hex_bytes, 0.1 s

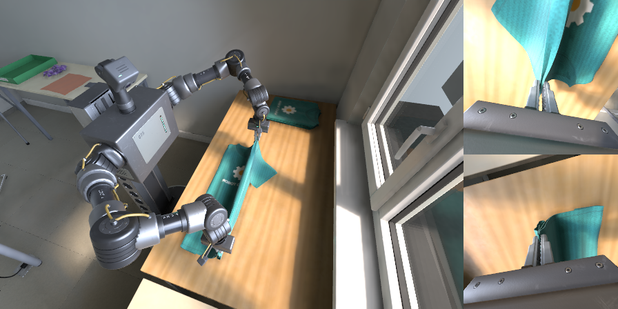R -75 838 261, -2 100 1, -95 -3 31, 4. L 118 837 864, -2 100 1, -95 -2 30, 7. Base. Camera 963, -3 75 66, 100 3 0

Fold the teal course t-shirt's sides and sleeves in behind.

80B8607917C47F07FDF8280286078D7DD8037E8F54800800800
